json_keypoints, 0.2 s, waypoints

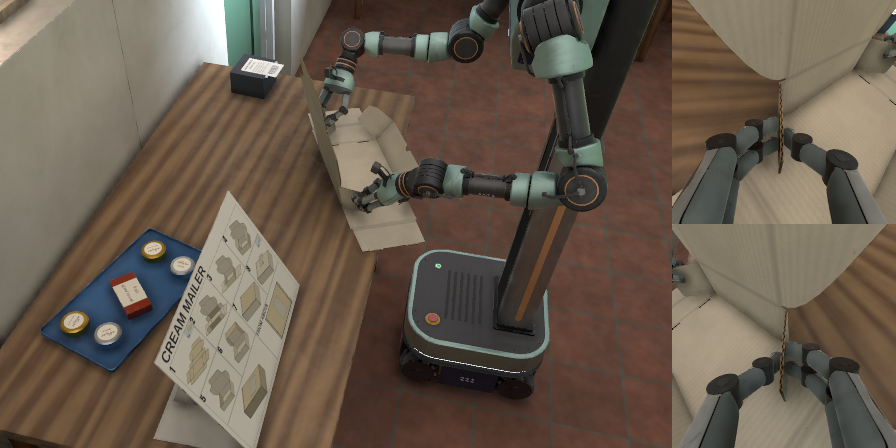R 551 -45 845, 15 73 -66, 92 -35 -17, 0, tips 0 -7 145, 12 8 146, -12 7 146. L 404 251 844, 68 -32 -66, -29 -94 17, 0, tips 0 4 144, 12 -11 147, -12 -11 146. Base. Camera 292 1480 1944, 10 -71 -70, -98 -19 5
{"right": {"points": [532.5, -132.4, 924.8, 541.5, -41.2, 846.7, 559.9, -48.1, 843.3], "thumb": [0.0, -7.4, 144.8], "index": [11.5, 8.3, 146.5], "middle": [-11.5, 7.0, 146.2]}, "left": {"points": [322.9, 289.3, 923.7, 401.1, 241.1, 845.9, 406.8, 260.0, 842.6], "thumb": [0.0, 4.2, 144.2], "index": [11.5, -11.3, 147.2], "middle": [-11.5, -10.6, 146.1]}, "base": [0.0, 0.0, 0.000]}

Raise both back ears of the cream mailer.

{"right": {"points": [527.5, -134.8, 923.8, 535.5, -43.5, 845.7, 554.1, -50.3, 842.3], "thumb": [0.0, 6.9, 137.4], "index": [11.5, -0.8, 142.5], "middle": [-11.5, -7.0, 140.2]}, "left": {"points": [315.4, 286.6, 923.8, 393.9, 239.0, 845.9, 399.5, 257.9, 842.5], "thumb": [0.0, -8.4, 137.4], "index": [11.5, -0.4, 142.8], "middle": [-11.5, 2.4, 140.2]}}
